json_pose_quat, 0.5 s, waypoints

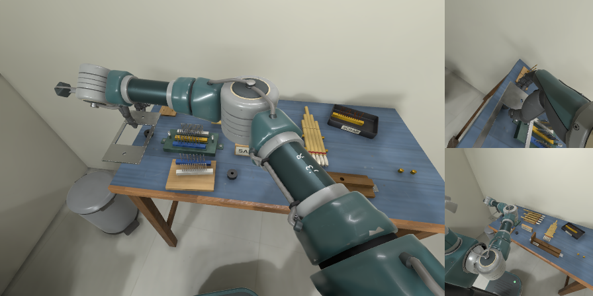R 647 192 99, 7 -2 -100, 98 -16 7, 53, tips 15 12 124, 23 81 125, 6 79 125, -10 42 56, -22 41 51. Base. Head -8 50. Camera 131 -11 519, 63 -9 -77, -14 -99 0
{"arm": {"position": [0.647, 0.192, 0.099], "rotation": [0.029, 0.763, 0.646, 0.022], "gripper": 0.053, "thumb": [0.015, 0.012, 0.124], "index": [0.023, 0.081, 0.125], "middle": [0.006, 0.079, 0.125], "ring": [-0.010, 0.042, 0.056], "little": [-0.022, 0.041, 0.051]}, "base": [0.000, 0.000, 0.000], "head": [-0.141, 0.874]}

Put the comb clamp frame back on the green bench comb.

{"arm": {"position": [0.625, 0.108, 0.105], "rotation": [0.029, 0.916, 0.399, -0.010], "gripper": 0.038, "thumb": [0.017, 0.049, 0.115], "index": [0.022, 0.062, 0.123], "middle": [0.005, 0.063, 0.121], "little": [-0.021, 0.041, 0.051]}}
